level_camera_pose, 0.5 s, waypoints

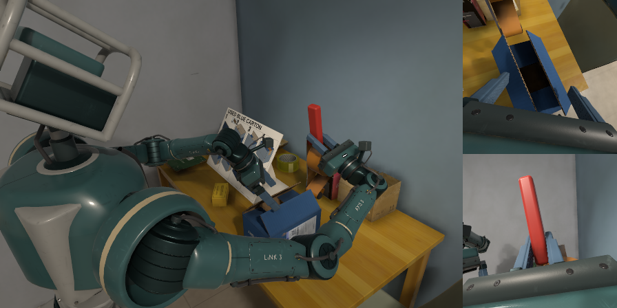R 216 388 818, -56 -42 72, 83 -18 54, 22. L 81 517 722, 57 82 -2, -3 -1 -100, 108. Base. Camera 756, -3 46 88, 100 7 0
R554597454444458572583482554022 L520629431557582498497499400108 B500500500

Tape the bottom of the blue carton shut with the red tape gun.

R551606454444458571582481554000 L519636431556582489482499402081
